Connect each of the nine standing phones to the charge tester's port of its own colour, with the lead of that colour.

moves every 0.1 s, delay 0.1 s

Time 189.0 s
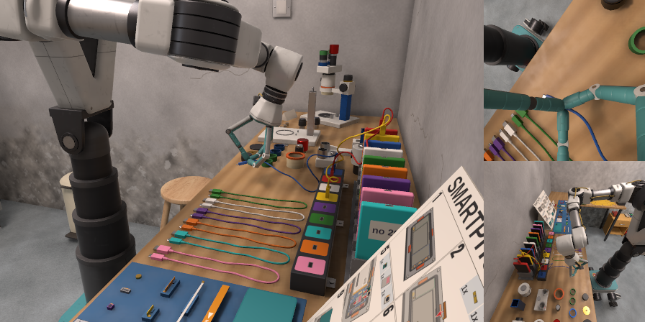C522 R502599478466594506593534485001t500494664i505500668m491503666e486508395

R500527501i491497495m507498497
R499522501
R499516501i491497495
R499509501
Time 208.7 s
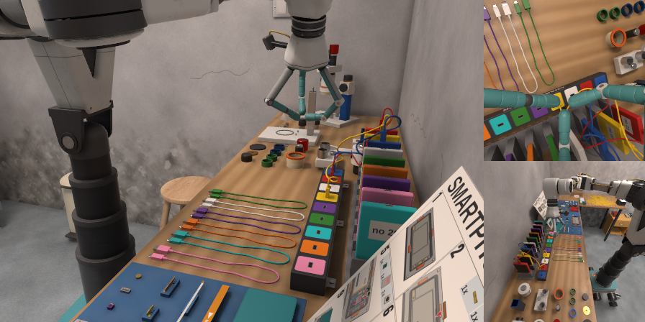C522 R529556438502595530593487535012t500487668i511506667m489506667e462493353

R460524509492517514500
R460527509492517513500
R459531509492517513500
R458534509491517513500
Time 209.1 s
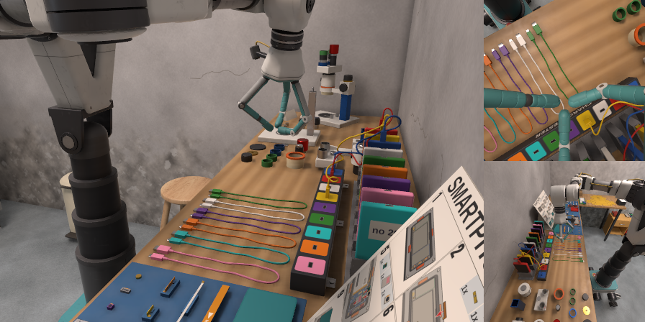C522 R515565440492597521599505516012t500487668i511506667m489506667e463495354

R458537509491517514500
R457539510491517514500e504513504
R457541510492517513500
R457543510492517513500
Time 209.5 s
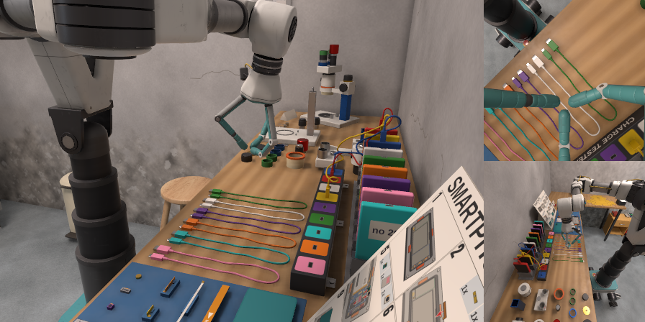C522 R500578442480597514598521494012t500487668i511506667m489506667e465499356

R462542508493514511500
R468538507494511509500
R476531506496508506500
R482524505
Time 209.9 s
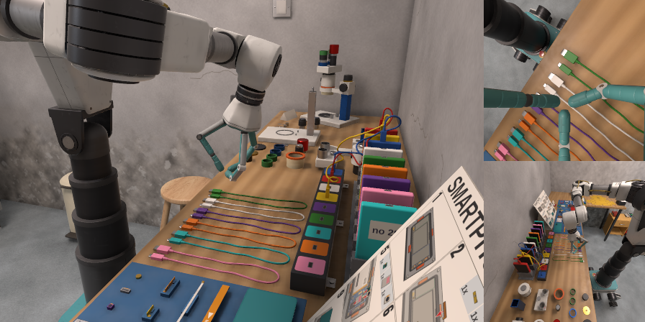C522 R487592444469595511592532476012t500487668i511506667m489506667e466507358

R489516503499503502500
R493510502499502501500
hold
hold
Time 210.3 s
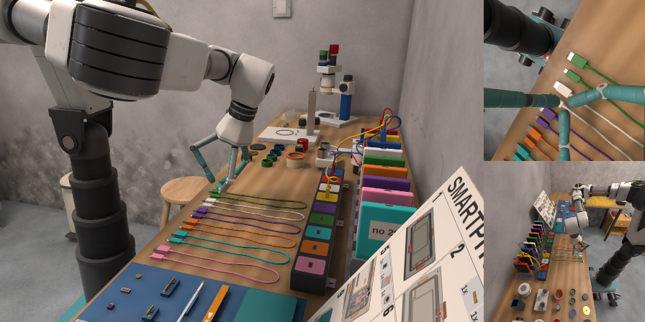C522 R483598445467594510590534472012t500487668i511506667m489506667e465510359

R499500501
hold
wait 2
R501510502500501500500
R502520502
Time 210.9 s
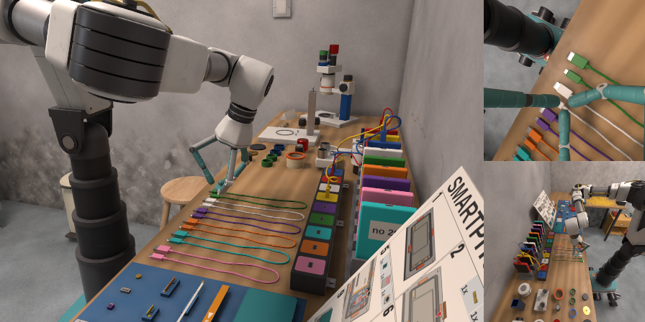C522 R483600445467594510590534472012t500487668i511506667m489506667e465510359

R502524502500502500500
R501521501e499509502
R499514501
R498509501
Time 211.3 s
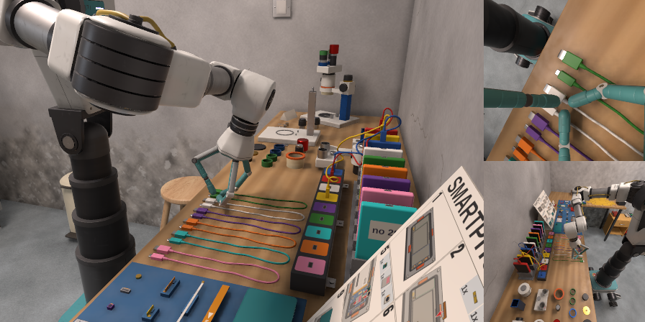C522 R483607445467594511589535470012t500487668i511506667m489506667e465514360

R497504502
R496503502
R497504502
R498506502
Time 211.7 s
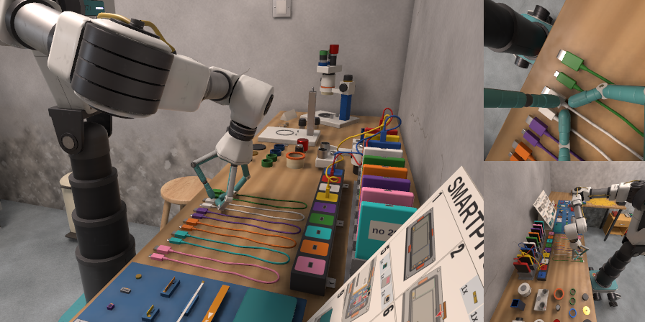C522 R482609446468594511589534470012t500487668i511506667m489506667e465515360

R499508501
R499509501
R499509501t500501501
hold
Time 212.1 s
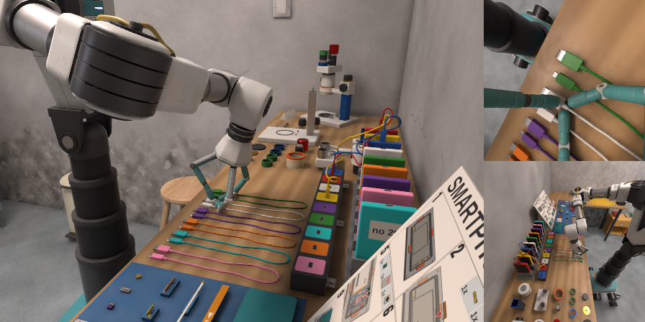C522 R483609446468594511589534470012t500486666i510506667m489506666e465515360

Rt500502502m500501501
Rm500501502
Rt500502503i501501502
hold
Rt500504502i496498501m504499501
Rm504498501
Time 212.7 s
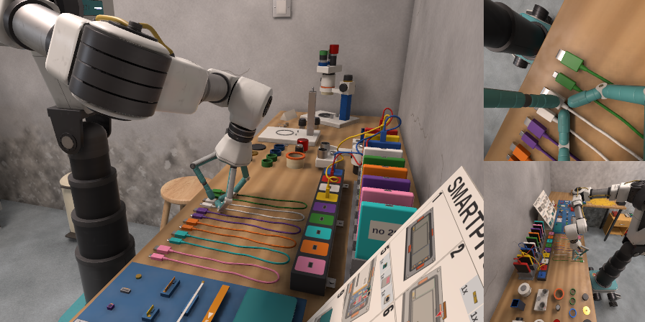C522 R483609446468594511589534470011t500487666i510506667m490505667e465515360

Rt500504501i496498500m504498500
Ri496498500m500501500
Ri496498500
Rt500500501i496498500
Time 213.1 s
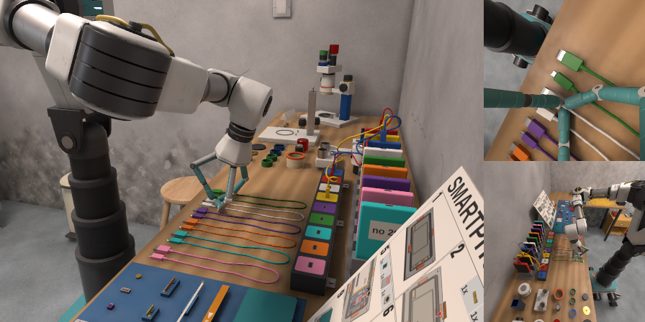C522 R482609446468594511589534471007t500487666i506504668m491505667e465515360

Rt500501500i498499499m502499499
Rt500502499i496498497m506498497
R497505501t500504500i495498497m507498498
R497500501t500504500m507498498
